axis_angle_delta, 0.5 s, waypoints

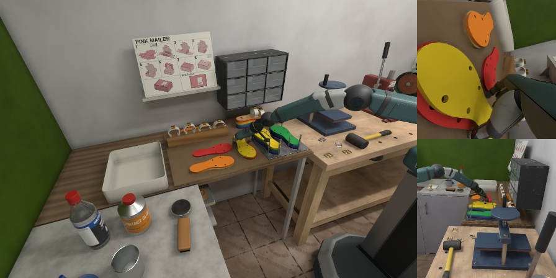R 560 -626 931, -15 -48 -86, 96 -29 0, 46, tips 15 5 125, 15 89 125, 6 44 74. Base. Camera 1014 233 1581, -24 -81 -54, -94 33 -6

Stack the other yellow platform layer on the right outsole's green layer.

position: 0.0 0.1 -0.1; gripper: 3.1; thumb: 0.1 1.0 0.0; index: 0.0 -1.0 0.0; middle: 0.0 0.0 0.0
base: 0.0 0.0 0.0
